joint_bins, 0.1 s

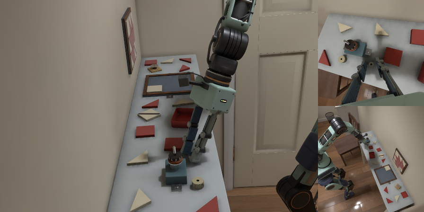R joints 29 45 38 114 -85 19 -114, 588 37 25, 41 8 -91, 16 -99 -1, 33. Torso joints 385. Base. Camera 839 725 518, -22 -87 -44, -95 29 -8

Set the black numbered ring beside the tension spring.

128 128 128 128 128 128 128 62 128 128 128 128
